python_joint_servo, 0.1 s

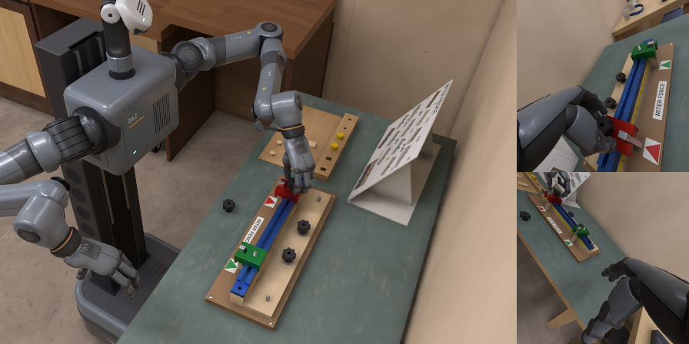R joints -48 63 68 139 103 -77 -9, 338 -420 182, 0 0 -100, 91 42 0, 96, tips 17 -13 122, 29 106 123, 6 107 125, -18 107 121. L joints 54 79 -54 133 66 -58 39, 520 128 113, 0 0 -100, -83 56 0, 44, tips 17 -16 124, 26 -77 124, 6 -77 124, -13 -40 66. Torso joints 627. Camera 907 -858 1179, -32 64 -70, 86 50 6
right.servo_j([-0.843, 1.096, 1.188, 2.427, 1.789, -1.352, -0.157])
right.gripper.move(0.096)
right.move_thumb(0.017, -0.013, 0.122)
right.move_index(0.029, 0.106, 0.123)
right.move_middle(0.006, 0.107, 0.125)
right.move_ring(-0.018, 0.107, 0.121)
left.servo_j([0.950, 1.380, -0.942, 2.330, 1.144, -1.007, 0.682])
left.gripper.move(0.044)
left.move_thumb(0.017, -0.016, 0.124)
left.move_index(0.026, -0.077, 0.124)
left.move_middle(0.006, -0.077, 0.124)
left.move_ring(-0.013, -0.040, 0.066)
torso.move(0.627)

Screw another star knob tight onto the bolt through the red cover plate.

right.servo_j([-0.843, 1.097, 1.187, 2.425, 1.789, -1.351, -0.158])
right.move_index(0.029, 0.106, 0.124)
left.servo_j([0.968, 1.272, -0.990, 2.370, 0.869, -1.315, 1.229])
left.move_thumb(0.018, -0.016, 0.124)
left.move_index(0.027, -0.077, 0.124)
left.move_ring(-0.013, -0.040, 0.067)
